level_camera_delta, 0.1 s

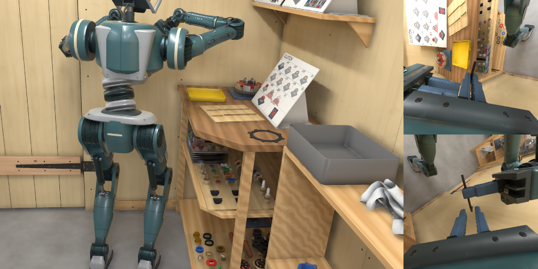R -241 290 2069, -70 71 7, -70 -71 8, 20. L -269 310 2033, 70 71 -8, -70 71 6, 4. Base. Camera 1388, 3 35 94, 100 -7 0

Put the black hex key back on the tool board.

R500500500500500500500 L500500500500500500496 B498499496
